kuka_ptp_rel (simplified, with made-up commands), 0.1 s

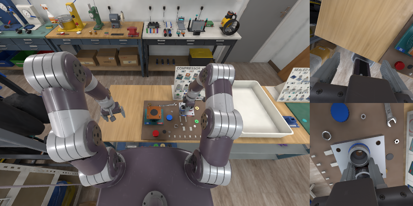R joints 7 41 20 91 -1 28 -92, 477 -241 130, 0 -1 -100, 100 -8 0, 32. L joints 12 16 18 124 0 22 4, 352 248 215, 0 0 -100, 27 -96 0, 94. Torso joints 847. Base. Head 0 55. Camera 16 0 852, 57 0 -82, 0 -100 0

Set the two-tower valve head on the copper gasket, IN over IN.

R: PTP_REL {A1 -3.05, A2 -1.06, A3 -0.08, A4 0.60, A5 -0.13, A6 0.80, A7 2.37}
R: GRIP(1.5)
